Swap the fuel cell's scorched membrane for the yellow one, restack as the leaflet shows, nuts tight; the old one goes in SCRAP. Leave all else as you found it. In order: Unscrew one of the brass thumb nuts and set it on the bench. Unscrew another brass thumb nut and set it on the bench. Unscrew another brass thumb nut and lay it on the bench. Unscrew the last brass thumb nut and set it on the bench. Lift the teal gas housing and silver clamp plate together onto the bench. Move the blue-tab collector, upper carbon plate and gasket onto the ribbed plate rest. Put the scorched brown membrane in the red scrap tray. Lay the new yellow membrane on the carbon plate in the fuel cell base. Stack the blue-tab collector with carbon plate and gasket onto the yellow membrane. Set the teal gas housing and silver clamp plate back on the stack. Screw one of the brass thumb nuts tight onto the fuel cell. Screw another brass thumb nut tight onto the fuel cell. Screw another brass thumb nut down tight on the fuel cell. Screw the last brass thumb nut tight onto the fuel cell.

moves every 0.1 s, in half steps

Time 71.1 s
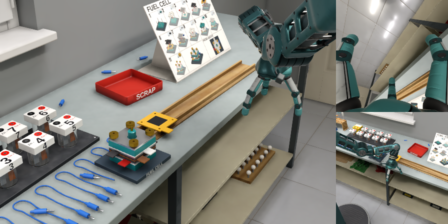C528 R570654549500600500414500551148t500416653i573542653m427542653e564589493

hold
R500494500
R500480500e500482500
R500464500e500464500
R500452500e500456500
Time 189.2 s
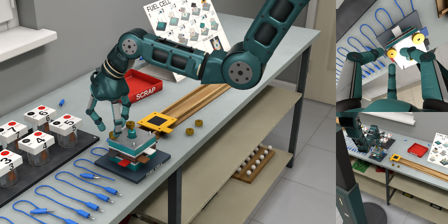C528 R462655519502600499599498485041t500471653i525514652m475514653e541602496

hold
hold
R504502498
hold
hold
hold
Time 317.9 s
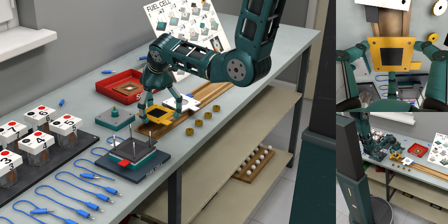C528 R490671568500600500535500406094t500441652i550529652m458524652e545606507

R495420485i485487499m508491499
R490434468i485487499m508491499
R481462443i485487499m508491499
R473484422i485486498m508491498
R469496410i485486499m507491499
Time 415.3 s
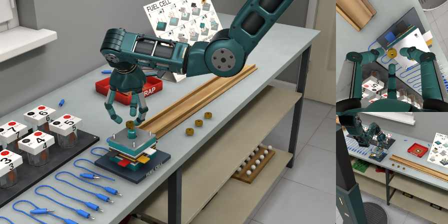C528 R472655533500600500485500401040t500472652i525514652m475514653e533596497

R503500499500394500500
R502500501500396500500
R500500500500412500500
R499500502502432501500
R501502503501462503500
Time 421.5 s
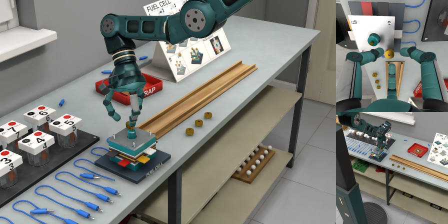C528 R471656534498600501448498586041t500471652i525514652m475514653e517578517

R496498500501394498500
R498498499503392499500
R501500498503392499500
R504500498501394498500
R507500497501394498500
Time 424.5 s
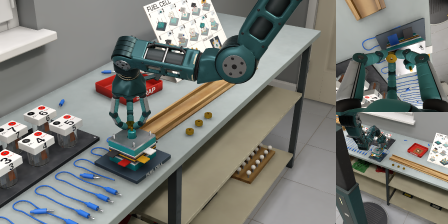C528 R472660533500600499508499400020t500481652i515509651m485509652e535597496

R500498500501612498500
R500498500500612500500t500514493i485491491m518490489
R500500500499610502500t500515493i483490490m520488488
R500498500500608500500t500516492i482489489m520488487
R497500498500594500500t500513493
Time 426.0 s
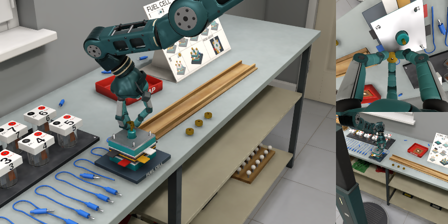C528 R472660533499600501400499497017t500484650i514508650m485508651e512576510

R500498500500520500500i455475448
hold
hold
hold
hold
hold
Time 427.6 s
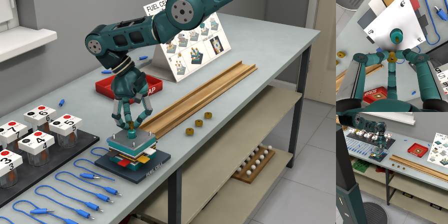C528 R472660533499600501402498521017t500484650i514508650m485508651e511573512

R497496501500516500500i454475447m547474444
R497496501499526502500i454475447m547474444
R500496500499520502500i454475447m547474444
Ri454476447m547474444
R497496501500504500500i454475447m547474444
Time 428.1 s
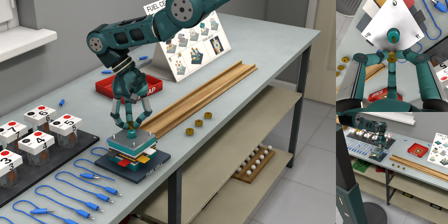C528 R472660533498600501406498533017t500484650i515508651m485508651e511572514

Ri454476447m547474444
Ri454476447m547474444
R500496500500504500500i454476447m547474444
R497498501500514500500i454476447m547474444
R497498501499526502500i454476447m547474444
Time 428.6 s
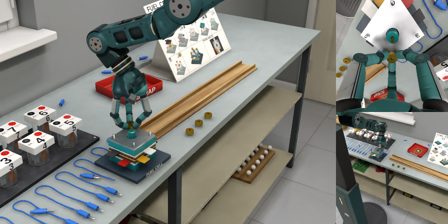C528 R472660533499600501407498536017t500484650i514508650m485508651e509569515

R499496502499520502500i454476447m547474444
Ri454476447m547474444
Ri454476447m547474444
Ri454476447m547475444
R500496500500504500500i454476447m547475444
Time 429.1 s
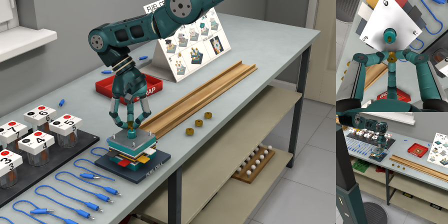C528 R472660533499600501411498545017t500484650i514508650m485508651e510571515

R497496501500516500500i454476447m547475444
R497498501500526500500t500538471i454476447m547475444
R499496502499520502500i454476447m547475444
Ri454476447m547475444
Ri454476447m547475444
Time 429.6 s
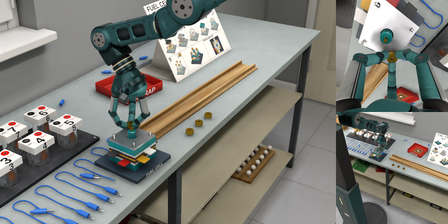C528 R472660533498600501418498557017t500484650i515508650m486508651e511572516

Ri454476447m547475444
R498496499500504500500i454476447m547475444
R498496499500516500500i454476447m547475444
R499496502500526500500i454476447m547475444
R499496502500520500500i454476447m547475444
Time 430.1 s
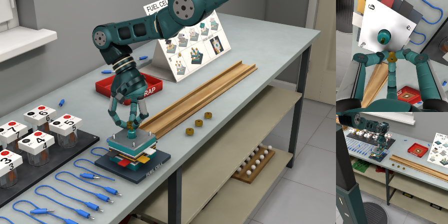C528 R472660533499600501424499565017t500484650i515508650m485508651e512572517

Ri454476446m547475443
Ri454476446m547475443
Ri454476446m547475443
Rt500530480i460479463m541478461
Rt500511495i483492491m517491491
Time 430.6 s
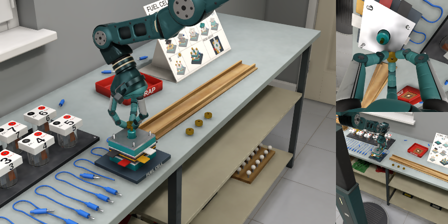C528 R472660533499600501426499567017t500483650i515508651m485508651e512572517

Rt500499500i500500501m500500501
R500498500t500499500i501500500m499500500
R500498500t500499499i501501499m499501499
R494490501500494500500t500499499i501501499m499501499
R491480504500484500500t500495499i505503499m494503499
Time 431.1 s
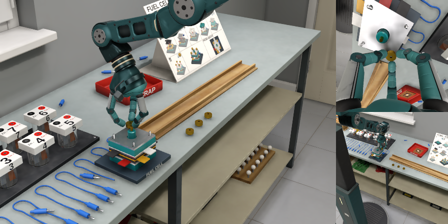C528 R472658533499600501425498566023t500479651i517510651m483510652e512572517

R491480504500464500500t500492501i507504501m492504501
R494488501500442500500t500492501
R498494499501418498500t500496502i504502502
R501498498503398499500t500499501
R504500498501390498500i502501500
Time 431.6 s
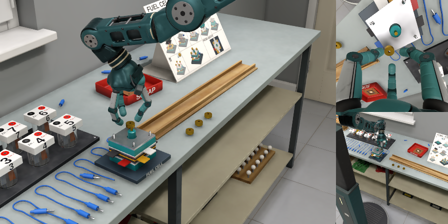C528 R470655534498600501400498509040t500471652i524514653m476514653e511574511

R507500497501390498500
R507500497501390498500
R508502495501390498500
R508500495501390498500
R507500497501390498500
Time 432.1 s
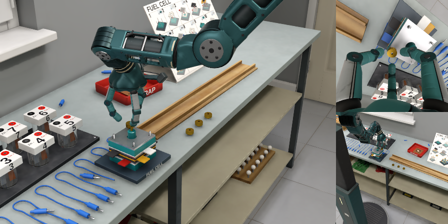C528 R472655533500600499452499413041t500471653i525514652m476514653e525591500

R504500498500390500500
R503500499500388500500
R503500499500388500500
R502500501500394500500
R502500501502410501500
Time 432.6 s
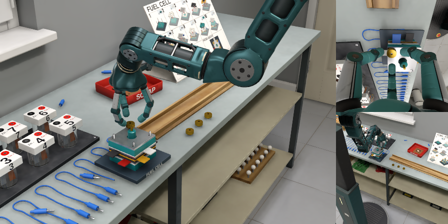C528 R472655533501600500550499413041t500471653i525514652m476514653e542600496

R500500500501430503500
R500500500499460502500
hold
hold
R500502500500500500500
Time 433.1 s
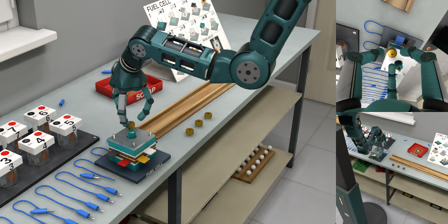C528 R472655533500600500570500428041t500471653i525514652m476514653e546602496

hold
R502502501t500503500i498499500m503498500
R502516501t500509500i493496500m508496500
R500528500t500512500i490494500m510494500
R500522500t500505500i491495500m505497500
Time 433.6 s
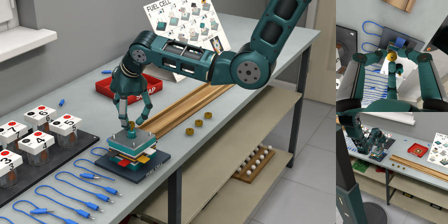C528 R472659533500600500570500428024t500481653i518510652m483510653e546602496

R499508502501506498500t500505500i496498500m505497500
R500502500501526498500t500504499i497498499m504497498
R500500500500552500500t500511495i490494494m513492493
R500500500500576500500t500516492i482489489m520488488
R500500500500592500500t500518490i479488487m522487486
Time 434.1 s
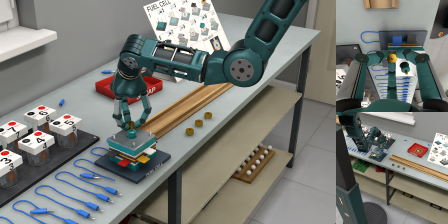C528 R472660533500600499540499408019t500483652i516509652m484509652e542600496

R500498500500602500500i481489488
R500498500500604500500
R500498500501602498500
R500498500500602500500
R498498499500604500500
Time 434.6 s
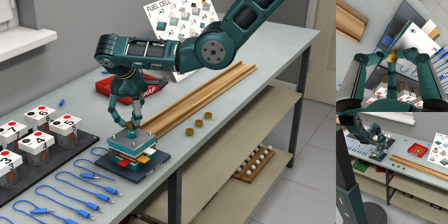C528 R472660533499600500440499420019t500483652i516509651m485509652e526591499

R499498497500604500500
R498498499499604502500
R495500497501602503500t500513493i480488487
R492500497502586501500
R497500498500568500500
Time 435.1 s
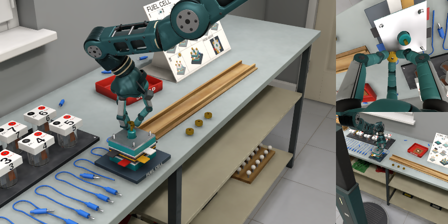C528 R473660533499600501400499495019t500483651i516509651m485509652e513577508

R498500499500540500500
hold
hold
hold
hold
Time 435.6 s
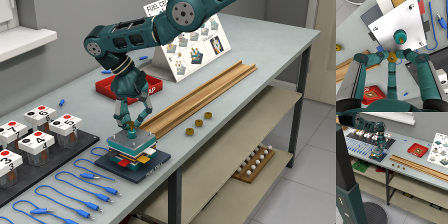C528 R473660533499600501400499506019t500483651i516509651m485509652e511574511

Rt500520490i475486484m527485481
R497500501499504502500t500532479i462479466m540477463
R497500501499514502500t500539470i455475453m546474449
R497500501499526502500t500538471i456475454m545474451
R497498501500530500500i456476456
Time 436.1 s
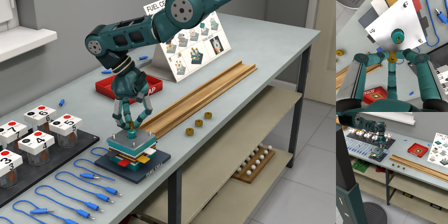C528 R473660533499600500401499517017t500484651i515509651m485509652e510572512

R497498501500530500500t500537472i457476456m545475452
R497498501499520502500i457476456
hold
hold
hold
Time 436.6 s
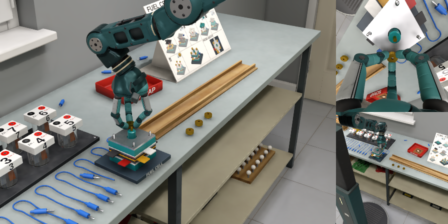C528 R473660533498600500404498530017t500484651i515509651m485508652e510571514

R497498501500518500500
R497498501500530500500
R497498501500522500500
hold
hold
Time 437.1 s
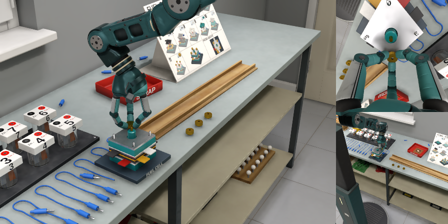C528 R473660533499600501409499542017t500484651i515509651m485508652e509569516

R497498501499516502500
R497498501499528502500
R497498501500522500500
hold
hold
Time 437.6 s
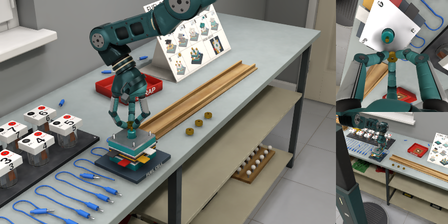C528 R473660533499600501415499553017t500484651i515509651m486508651e509569517

hold
R497498501499516502500
R497498501499530502500
R497498501500522500500
R497498501500510500500
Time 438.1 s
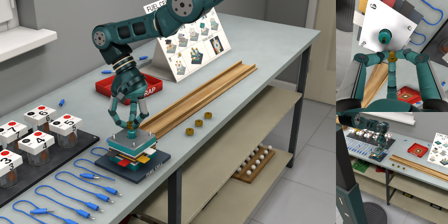C528 R473660533499600500422499563017t500484651i515509651m485508652e511571517

hold
hold
R497498501501518503500i456476456
R497498501499530502500i456476456
R497498501499524502500i456476455
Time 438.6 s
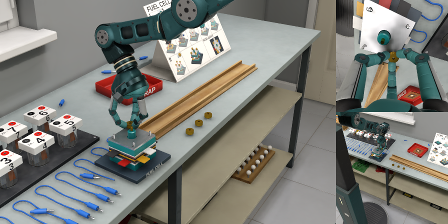C528 R473660533499600500430499572017t500487650i517510652m485508652e513574517

Rt500534475i455475455
Rt500532476i455476456m544476454
Rt500531478i456476458m543476456
Rt500524485i463481472m536481471
Rt500509496i486492493m514492493
Rt500499500i500500501m500500501
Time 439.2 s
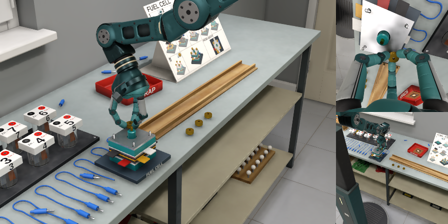C528 R473659533499600500432499573018t500486651i517510652m485509652e514575517

Ri501500500m499500500
Rt500500499m499501499
R492490502500496500500t500500499i501501499m499501499
R488480504500486500500t500496499i504503500m495503500
R488478504502468501500t500492499i507504500m491505500
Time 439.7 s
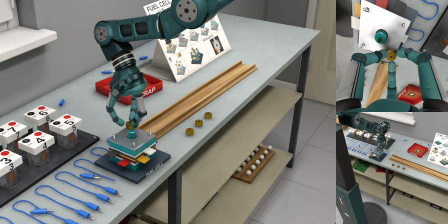C528 R472658533499600500430499572025t500480652i519511652m483510652e513573517

R493486503503448499500t500490500i505503500m493504500
R497494501501426498500t500493501
R500498500501408498500t500498501
R504500498501402498500t500500501
R505500496501404498500
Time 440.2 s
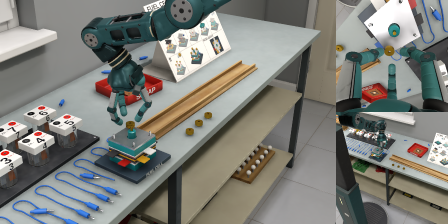C528 R470655534498600500401498515041t500471652i525514652m476514652e511574511

R504500498501418498500
R500496500503436499500
R484476511508464510500
R478458524510484518500
R516466543507482511500
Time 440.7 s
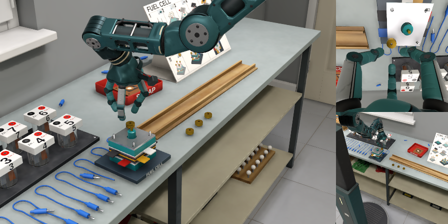C528 R468652536494600503409495458041t500471652i525514652m475514652e518584504

R563484558504470498500
R590494563503462492500
R596498565500460493500
R595500564498460492500
R593500562498460492500
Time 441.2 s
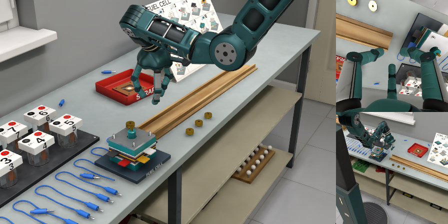C528 R490648553495600502429498429041t500471652i525514652m475514652e537596506

R590502560500458493500
R589502562499458494500
R588500564499460494500
R585500564499460497500
R582502565499460497500
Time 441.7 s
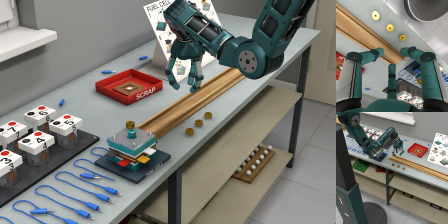C528 R515648571499600499461499408041t500471652i525514652m475514652e552601507

R579506563501462498500
R564524552500468500500
R547544538500476500500
R527570524501484498500
R513588510
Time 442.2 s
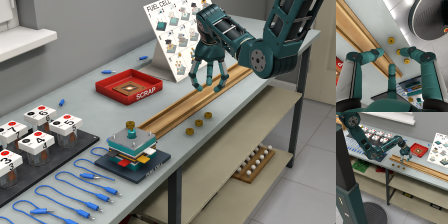C528 R530658584500600498487498401041t500471652i525514652m475514652e560602509

R502580501
R500560500502500501500
R498532499
hold
hold
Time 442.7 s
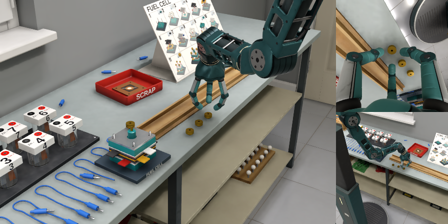C528 R530671584500600499488499401041t500471652i525514652m475514652e560602510

hold
R500500500
R500508500e500508500
R500518500e500518500
R500518500e500520500
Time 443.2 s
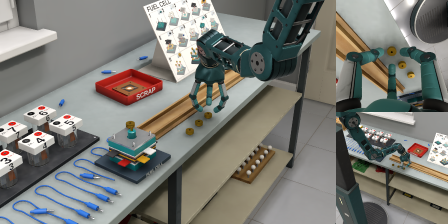C528 R531674584500600499488499401041t500471652i525514652m475514652e560604510

R500510500e500512500
hold
hold
R500512500
R502524501
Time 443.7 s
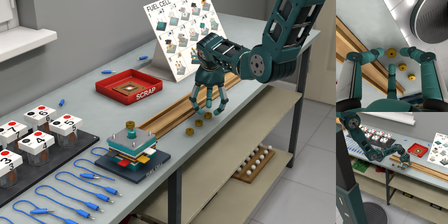C528 R531676584500600499488499401041t500471652i525514652m475514652e560606510

R502526501
R500520500
R500512500
hold
hold
hold
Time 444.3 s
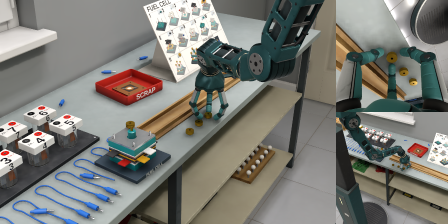C528 R531680584500600499488499401041t500471652i525514652m475514652e559605511

Rt500505500i496498500m504498500
Rt500511500i491495500m509495500
Rt500512500i490494500m510495500
Rt500505498i494496498m506497498
Rt500519490i476486485m524486485
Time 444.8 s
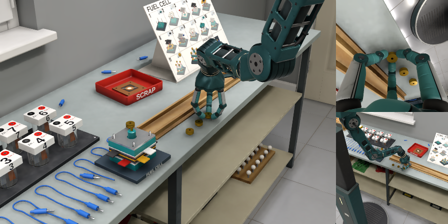C528 R531680584500600499488499401021t500481652i516509652m483510652e559605511

Rt500534477i461477465m540477465
Rt500541466i454474448m546473448
Ri455474449
Rt500540467m545474449
Rt500539468
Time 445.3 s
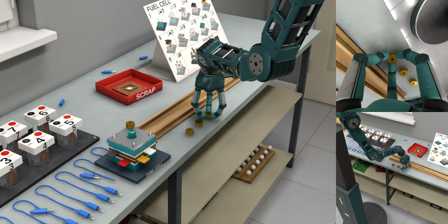C528 R531680584500600499488499401017t500485650i515508650m485509650e559605511

R500496500t500539469
R498476499
R498450499
R500422500
R500402500500498500500
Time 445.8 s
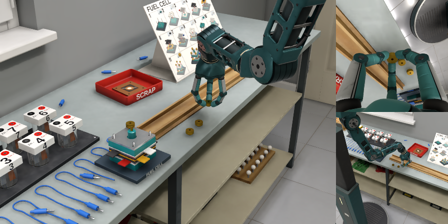C528 R531667584500600500488500401017t500484650i515508650m485509650e560606509

R496400495
R489410488498494499500
R467436470498482499500
R446464450498472499500
R431486436500466500500
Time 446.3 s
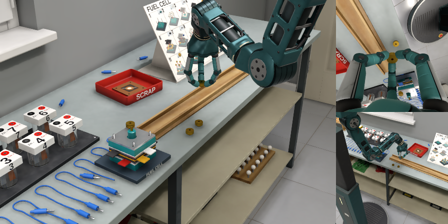C528 R522649576500600499504499400017t500484650i515508650m485509650e559606506

R424496429500462500500
R422500425499460502500
R422500425499460502500
R423500426498460499500
R422500425498458499500
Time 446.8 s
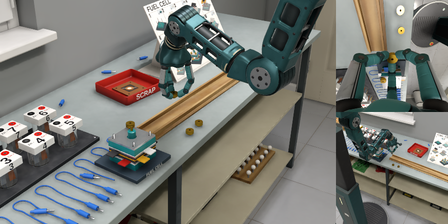C528 R500649555501600500541499409017t500484650i515508650m485509650e557608499

R420500427499458502500
R422500425499460502500
R422500425499460502500
R422500425499460502500
R422500425499460502500
